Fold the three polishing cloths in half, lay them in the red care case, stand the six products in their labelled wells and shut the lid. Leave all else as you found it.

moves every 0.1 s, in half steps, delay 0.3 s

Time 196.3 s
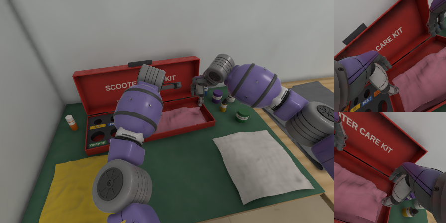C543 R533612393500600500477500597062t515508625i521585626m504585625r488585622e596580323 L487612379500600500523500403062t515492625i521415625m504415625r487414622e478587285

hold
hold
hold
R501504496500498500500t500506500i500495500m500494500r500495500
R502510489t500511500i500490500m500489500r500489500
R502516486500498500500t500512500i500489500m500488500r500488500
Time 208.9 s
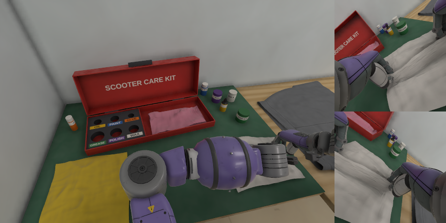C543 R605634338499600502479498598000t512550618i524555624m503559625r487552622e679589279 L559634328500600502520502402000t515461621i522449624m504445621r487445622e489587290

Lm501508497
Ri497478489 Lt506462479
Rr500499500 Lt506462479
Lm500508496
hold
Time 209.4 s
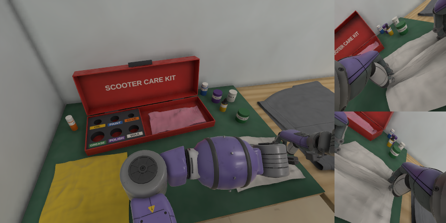C543 R606633338500600502480498598000t512550619i522555624m504559626r487551622e679589279 L559634328501600502520502402000t515462622i521451625m504448623r487453622e489587290

R502506500 L498508498t506462478
R502496500m500483492 L498498500
R502484502496500499500 L498484500496500503500
R502468502t509527483 L500468500
R502458502498500500500i497477488m503483492r500499500 L498458500
R502454502498500500500 L498456500498500500500
R500456502 L498456500t506462478
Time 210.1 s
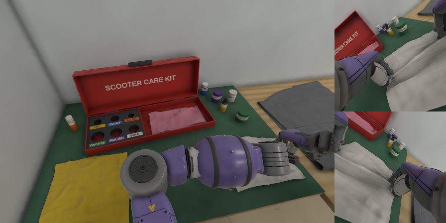C543 R606632337500600500480500598000t511550619i522555625m502558626r487551622e679589279 L559632328500600500520500402000t515462623i521450626m504448623r487453622e489586290

R500456502t509528483 L498454500
R498456502 L496458501m500509496e497464494
R496458503r500499500 L494458503e496448490
R492458503m504483492 L490458504e494450489
R490460504t509528482i496476488 L488460504t506462478i496528484
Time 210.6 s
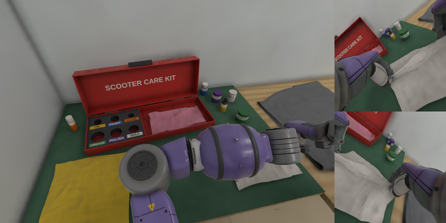C543 R606621337500600499480501598000t511550619i523555625m501557626r487550622e678587281 L559621328500600499520499402000t515462623i521450626m504448623r487453622e490581290

R489460506 L487462504
R489464506r500499499 L487464504
R490472504 L487470504
R492480503m503482491 L488478504
R496488503r501499500 L494488503
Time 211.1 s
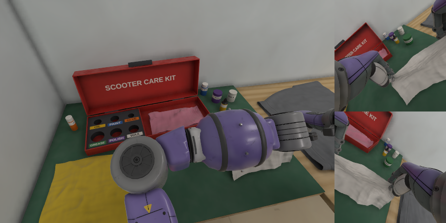C543 R603610338500600499480501598000t511550620i523554625m502558627r487550622e675585286 L557611329500600499520499402000t515461623i522449626m503451622r487453622e489571288

R498494502
L498500500
hold
hold
hold
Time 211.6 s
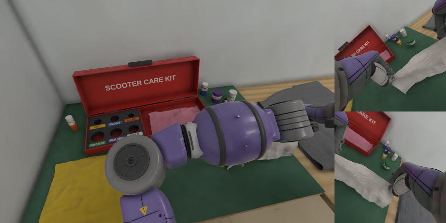C543 R602605339500600499480501598000t512550620i523554625m507559628r488550622e672584290 L555606330500600499520499402000t516460623i522449626m503451622r487453622e488569287

hold
hold
R488498504 L488498502
R475494508 L473494507500498500500
R460490515500498500500 L457490511
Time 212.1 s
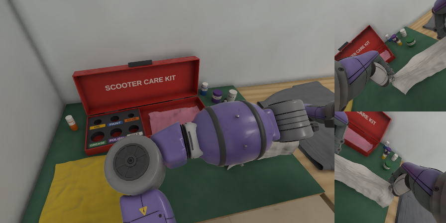C543 R602605339500600499480501598000t512550620i522554625m508559628r488549622e672584290 L555605330500600499520499402000t516460623i522449626m503451622r487453622e488569287

R450488518 L447490513500496500500
R444486519500496500500 L443488513
R442488518e455484544 L441488514500496500500e462494476
R442490520502498500500 L441490514
R442490520502498502500 L441490514
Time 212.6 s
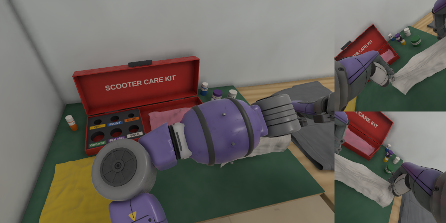C543 R594603342500600499479501598000t512550620i522554625m508559628r488549622e667583297 L548603332500600499521499402000t516460623i522449626m503451622r487453622e482569284

R442492520500496502500 L441492514502496500500
R444496519 L441494514
R442498520500498500500 L439498514500496502500
R442500520502498500500 L440500516
R442502520502496500500 L442502516500496500500
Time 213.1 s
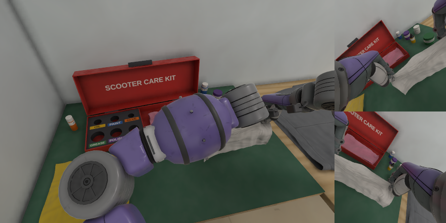C543 R579600346500600499476501597000t512550620i522554625m508559629r488549622e654579308 L533601335500600500524500403000t516460623i522449626m503451622r487453622e472569279

R442502520 L441502514
R440502520500498500500 L439502514
R440502520500498500500 L440500516500498500500e474504476
R440500520500496502500 L440500516500496502500e476500476
R442500520 L439502514500496502500
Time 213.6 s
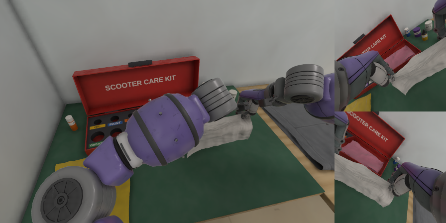C543 R564600351500600500473501596000t511550620i522554625m508559629r488549622e641578316 L518600339500600500526500404000t516460623i522449626m503451622r487453622e465572273

R446502519500498500500 L443502513
R450502518 L449500512500498500500
R462502514502498500500 L459500511
R473502510 L471502507500498500500
R487500506 L484502503
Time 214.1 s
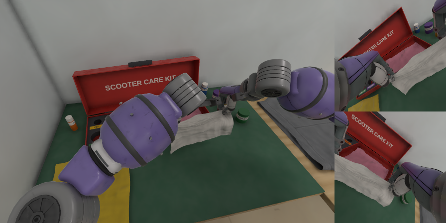C543 R549600356500600499471501596000t511550619i522554625m508559629r488549622e627576321 L504600343500600500528500404000t516460623i522449626m503451622r487453622e459573268

R496500503500500502500
L498500500
hold
hold
hold
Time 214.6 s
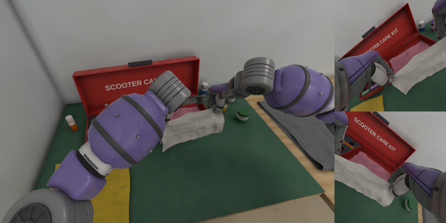C543 R542600358500600500470501595000t511550619i522554625m508559629r488549622e621576322 L497600344500600499530499404000t516460623i522449626m503451622r487453622e457574266

hold
hold
hold
hold
hold
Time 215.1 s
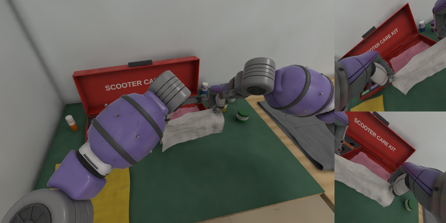C543 R542600358500600500470500595000t511550619i522554625m508559629r488549622e621576322 L497600344500600500530500404000t516460623i522449626m503451622r487453622e457574266

R501506506 L499506504
R498512511 L497512509
R496520515 L496520513
R495522517 L495522517
R495524519 L495524519502500500500
R493524519 L493522519
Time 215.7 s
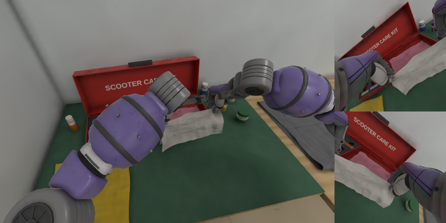C543 R542601359500600500470500595000t511550619i522554625m508559629r488549622e621576323 L497601346500600499530499404000t516460623i522449626m503451622r487453622e457575267

R491522522 L493522521
R492520524 L492520524
R494518523 L494518523
R494518523 L492518524
R492516524 L492516524
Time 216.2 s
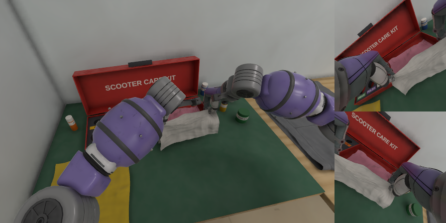C543 R540607364500600499470501595000t511550619i522554625m508559629r488549622e619579323 L495607351500600500530500405000t516460623i522449626m503451622r487453622e458578268

R492516524 L490516524
R492514526 L492514524
R492514528 L492514526e510500511
R492512526 L492512526
R492512526 L490510526
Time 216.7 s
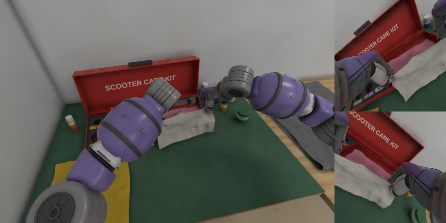C543 R538611371500600499470501595000t511550619i522554625m508559629r488549622e616581324 L493611357500600500530500404000t516460623i522449626m503451622r487453622e460580271

R492508526 L492510526
R492510528 L492510526
R492508528 L490510528
R492510528 L490508528
R492508528 L490508528
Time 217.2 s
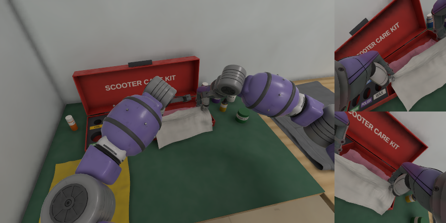C543 R536614378500600499470501595000t511550619i522554625m508559629r488549622e611583324 L491614364500600500530500404000t516460623i522449626m503451622r487453622e463581274

R492508528 L492510526
R492510526 L492510526
R492510526 L492512526
R492510528 L490512526
R492510528 L490512526
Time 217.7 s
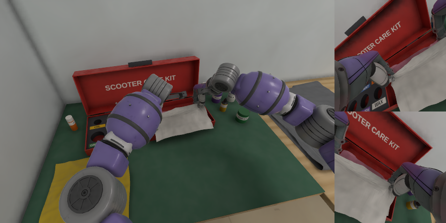C543 R534617385500600499470501595000t511550619i522554625m508559629r488549622e606583325 L489617371500600500530500404000t516460623i522449626m503451622r487453622e468582278

R492514526 L490510526
R494514525 L492512526
R494514525 L492514526
R492516526 L492516524
R494518523 L493518521
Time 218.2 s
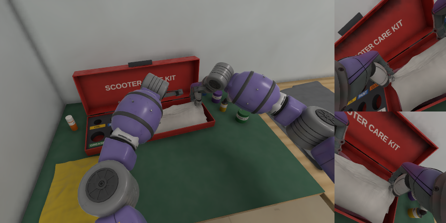C543 R532620391500600499470501595000t511550619i522554625m508559629r488549622e599584324 L487619377500600500530500404000t516460623i522449626m503451622r487453622e473584282

R493520521 L493520521
R495518519 L493520521
R495516517 L495518517
R496514513 L496514513
R497510509 L495510509
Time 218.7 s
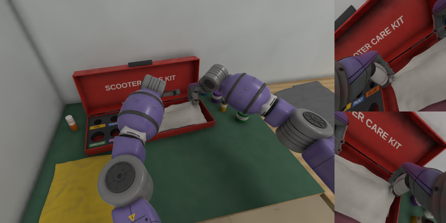C543 R530624397500600499470501595000t511550619i522554625m508559629r488549622e592586323 L485624383500600500530500404000t516460623i522449626m503451622r487453622e480585286

R499506504
hold
hold
hold
hold
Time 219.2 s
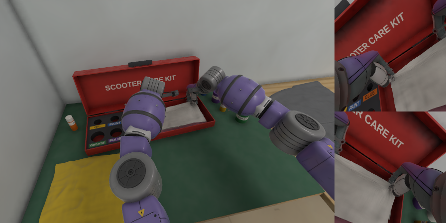C543 R529627400500600499470500595000t511550619i522554625m508559629r488549622e587587322 L484627387500600500530500404000t516460623i522449626m503451622r487453622e485587289

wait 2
R503498493 L501500494
R506496485502500500500 L506498485
R508494474 L508496474e461498482
R511492470 L509492468e456492477
R511488468 L509488466
R509484468 L509486468
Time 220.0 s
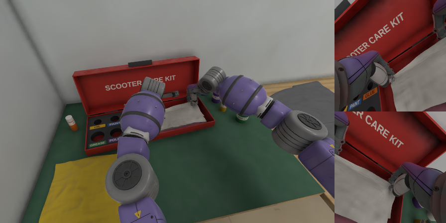C543 R529627399500600500470500595000t511550619i522554625m508559629r488549622e590587323 L484627386500600500530500405000t516460623i522449626m503451622r487453622e482587287

R508478472 L508482472
R508476474 L508476474
R508472476 L506472477
R507470481 L507470479
R507468481 L505470481
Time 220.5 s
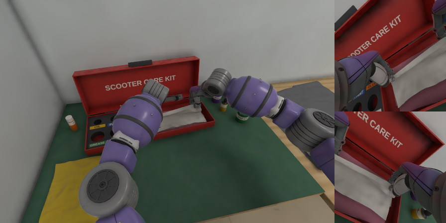C543 R532623391500600501470499595000t511550619i522554625m508559629r488549622e601586324 L487624377500600501530501405000t516460623i522449626m503451622r487453622e472585282

R505470483 L506468485
R506468485 L506468487
R504466487 L504466487
R504466489 L502466488
R503464491 L502464489
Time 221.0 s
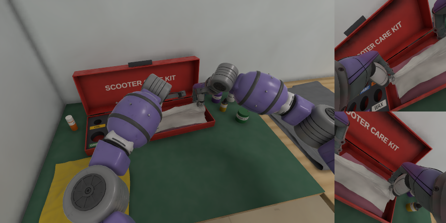C543 R533616385500600501470499595000t511550619i522554625m508559629r488549622e605583324 L489616372500600501530500405000t516460623i522449626m503451622r487453622e469582279

R501464496 L501466494
R500466500 L500466500
R500466502 L498466502e508474501
R500470502 L499470504
R499476504 L499476504
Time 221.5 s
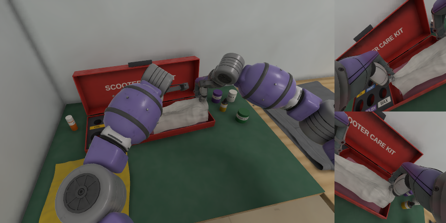C543 R534607383500600501470500595000t511550619i522554625m508559629r488549622e606578324 L490607369500600500530500405000t516460623i522449626m503451622r487453622e468578278

R499484504 L499484504
R499492504 L498490502
hold
hold
hold
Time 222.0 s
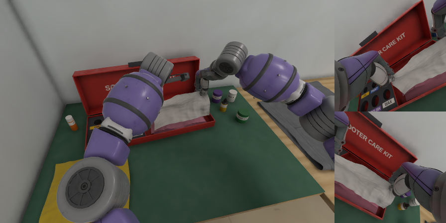C543 R534600384500600500470500595000t511550619i522554625m508559629r488549622e603575323 L489600370500600500530500404000t516460623i522449626m503451622r487453622e471573279

hold
hold
hold
hold
hold
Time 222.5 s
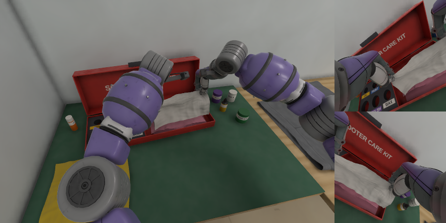C543 R534599384500600500470500595000t511550619i522554625m508559629r488549622e603574323 L489600370500600500530500404000t516460623i522449626m503451622r487453622e471573279

hold
hold
hold
hold
hold
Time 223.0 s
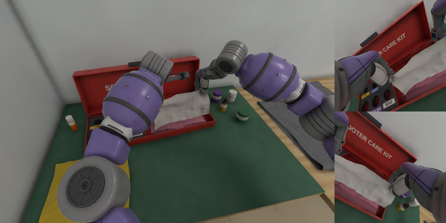C543 R534600384500600500470500595000t511550619i522554625m508559629r488549622e603574323 L489600370500600500530500404000t516460623i522449626m503451622r487453622e471573279

hold
hold
hold
hold
hold
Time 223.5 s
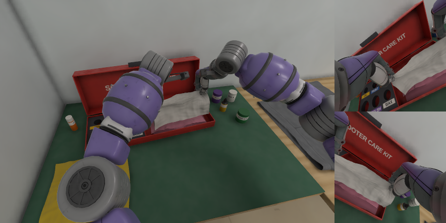C543 R534600384500600500470500595000t511550619i522554625m508559629r488549622e603574323 L489600370500600500530500404000t516460623i522449626m503451622r487453622e471573279

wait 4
R499498506502500502500 L497498507502500502500
R494496515507500503500 L495498517507500503500
R490496526511500504500 L492496526511500504500
R489498532513500504500 L489498532513500504500
R489498534515500504500 L487498534513500506500
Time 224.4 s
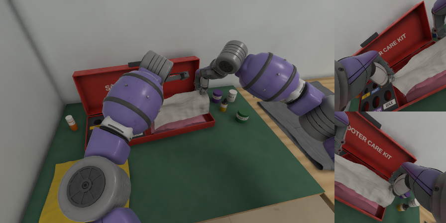C543 R533599385499600502470498595000t511550619i522554625m508559629r488549622e603574323 L489599371499600502530502405000t516460623i522449626m503451622r487453622e471573279

R487500534515500504500 L488498536515500506500
R488500536515500506500 L485500535515498506500
R487502534513500506500 L487502534515500504500
R489504534515500506500 L489506534515500504500
R490506536515500506500 L487508534515500504500
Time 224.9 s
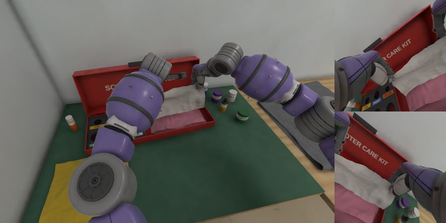C543 R530599394496599513470486594000t511550619i522554625m508559629r488549622e600575323 L486599380495599513529514405000t516460623i522449626m503451622r487453622e474574281

R489508532513500504500 L487508533513500506500
R491510530513500504500 L489508530513500504500
R494510523511500504500 L492508524511500502500
R495506517507500503500 L494506515509500503500
R497502509 L497502509
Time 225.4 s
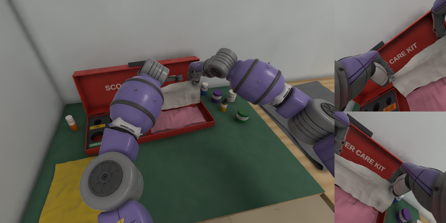C543 R527600403492596525471474592000t511550620i522554625m508559629r488549622e597577323 L483600390491596525529526408000t516460622i522449626m503451622r487453622e476577283

L498502502
hold
hold
hold
hold
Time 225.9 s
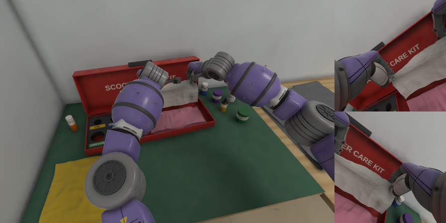C543 R526601406491595529471469591000t511550620i522554625m508559629r488549622e595579323 L482601393490595529528531409000t516460622i522449626m503451622r487453622e477579284

hold
hold
hold
hold
R498504502 L498504502
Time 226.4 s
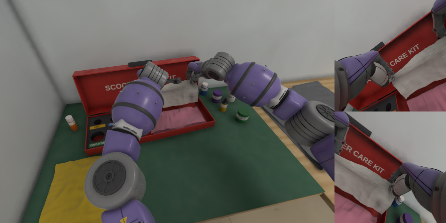C543 R526601406491595529471469591000t511550620i522554625m508559629r488549622e595579323 L482601393490595530528531409000t516460622i522449626m503451622r487453622e477579284

R497510507 L499510504498500498500
R495518507498500498500 L497518507495500497500
R497524507495502497500 L497522507493500497500
R498526502493500497500 L498524502493500497500
R500526498491500497500 L502524498491500497500
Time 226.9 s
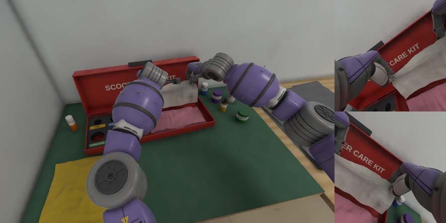C543 R526602407491595529471470591000t511550620i522554625m508559629r488549622e594579323 L481603393491595528529530409000t516460622i522449626m503451622r487453622e478579284

R503522493491500497500 L503524493491500497500
R502520489491500497500 L505522491491500497500
R504520487492500499500 L502522488494500499500e491500497
R504520485494500499500 L504520485494500499500
R508518485496500499500 L505518483
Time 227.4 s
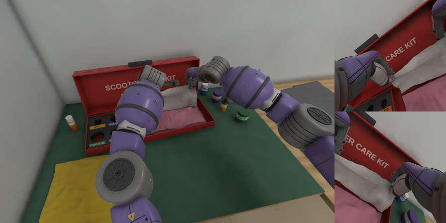C543 R526609406494597522470477593000t511550620i522554625m508559629r488549622e591581323 L482609393494597522529523407000t516460622i522449626m503451622r487453622e481581286

R507518483496500499500 L505518481496500499500
R507516481 L505516479
R505514479498500498500 L505514479498500498500
R507514481 L505514481
R507514481 L507514481
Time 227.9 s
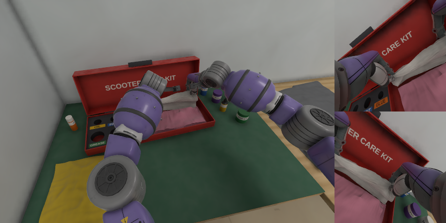C543 R527614402494598518470481594000t511550619i522554625m508559629r488549622e595583323 L483614388495598517529518406000t516460622i522449626m503451622r487453622e477582284

R507514479 L507514479
R507514479 L507514479
R507514479 L507514479
R507514481 L507514479
R507512481 L507512479
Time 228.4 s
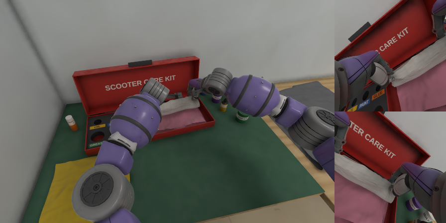C543 R529618396495598517470482594000t511550619i522554625m508559629r488549622e601585324 L484618383495598517530518406000t516460622i522449626m503451622r487453622e471585281

R507512479 L505512479
R507512479 L507512479
R507512479 L507514479
R506514477 L507514479e486498490
R509514478 L507512479
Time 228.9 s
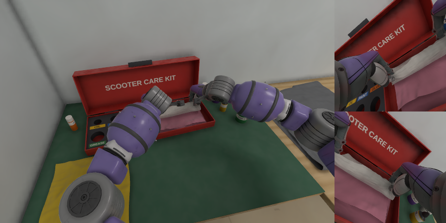C543 R530621391495598517470482594000t511550619i522554625m508559629r488549622e607587325 L486621377495598517530518406000t516460622i522449626m503451622r487453622e466587277

R507512479 L507510479
R507510479 L507512479
R507510479 L505512479498500500500
R505510481 L505510481
R504508485 L504508485
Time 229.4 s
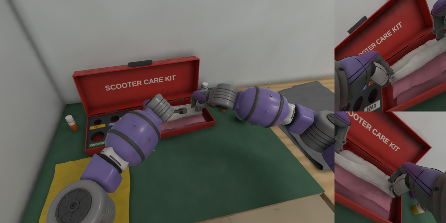C543 R532624385495598517470482594000t511550619i522554625m508559629r488549622e612589325 L488624372495598517530518406000t516460622i522449626m503451622r487453622e462588274

R505506491 L502506489
R503502495
hold
hold
hold
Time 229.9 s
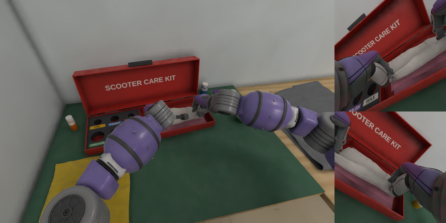C543 R533626381495598517470482594000t511550619i522554625m508559629r488549622e615590324 L489626368495599516530517406000t516460622i522449626m503451622r487453622e460589271

Rt508524485i497480490m497482490r500501500 Lt505467482i496525487m501504498r500498500
Rt506506496i498493496m497492494r499509500 Lt502484493i498507496m501495500r500491501
Rt504483504i499509500m497505497r500513500 Lt500507500i499489499m500484502r499484501
Rt505475505i499515501m498509497r500515500 Lt500515502i499483500m501484502r500481501
Rt506474505i499516501m498510498r501510499 Lt500520503i500483499m501484502r501488499
Rt502486502i500508501m499506500r500508500 Lt500512502i500491500m501492501r501493499
Rt500496500i500502500r500504500 Lt500503501i500498500m500498501
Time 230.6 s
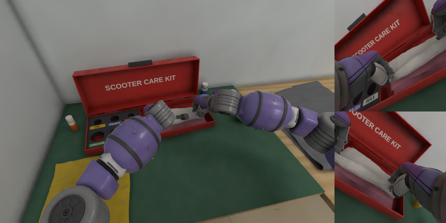C543 R533626381495598517470482594000t511547619i522556624m505560627r487557622e615590324 L489626368495599516530517406000t515458621i521445626m504445623r487444622e460589271

Rt499501500i500499500
Lt500499500i500501500
hold
hold
hold
R501494496498500500500 L501494494
